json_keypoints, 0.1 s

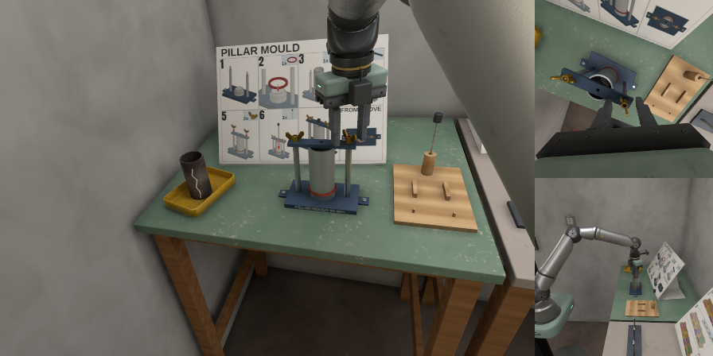R 572 261 156, 0 0 -100, 53 -85 0, 42. Camera 8 213 460, 77 30 -57, 29 -95 -11
{"arm": {"points": [572.1, 260.5, 275.7, 555.5, 287.0, 155.8, 587.9, 234.5, 155.6]}}

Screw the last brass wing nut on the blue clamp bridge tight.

{"arm": {"points": [573.4, 260.3, 276.9, 546.3, 275.8, 157.0, 599.5, 244.7, 156.8]}}
